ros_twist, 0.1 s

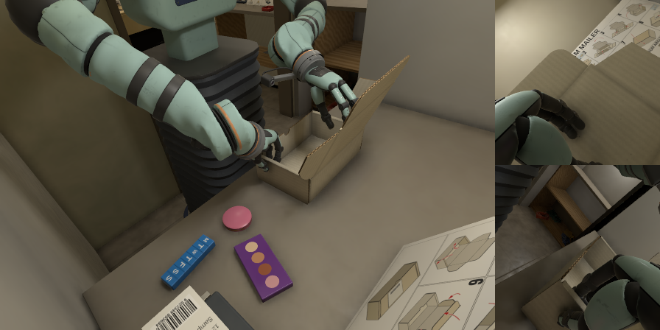R 459 -225 896, -1 14 -99, -9 99 14, 3, tips 14 30 104, 18 46 106, 2 45 105. L 563 -132 984, 49 -18 -85, -80 28 -53, 39, tips 13 -13 105, 18 -65 105, 3 -65 105. Base. Camera 775 -571 1286, -57 52 -63, 74 66 -12

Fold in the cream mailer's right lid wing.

right_twist: {linear: {x: 0.000, y: 0.000, z: 0.000}, angular: {x: 0.00, y: 0.00, z: 0.00}}
right_gripper: {position: 0.000}
right_thumb: {thumb_x: 0.000, thumb_y: 0.000, thumb_z: 0.000}
right_index: {index_x: 0.000, index_y: 0.000, index_z: 0.000}
right_middle: {middle_x: 0.000, middle_y: 0.000, middle_z: 0.000}
left_twist: {linear: {x: 0.011, y: 0.003, z: -0.002}, angular: {x: 0.00, y: 0.00, z: 0.00}}
left_gripper: {position: 0.040}
left_thumb: {thumb_x: 0.000, thumb_y: 0.000, thumb_z: 0.000}
left_index: {index_x: 0.000, index_y: 0.000, index_z: 0.000}
left_middle: {middle_x: 0.000, middle_y: 0.000, middle_z: 0.000}
cmd_vel: {linear: {x: 0.000, y: 0.000}, angular: {z: 0.00}}
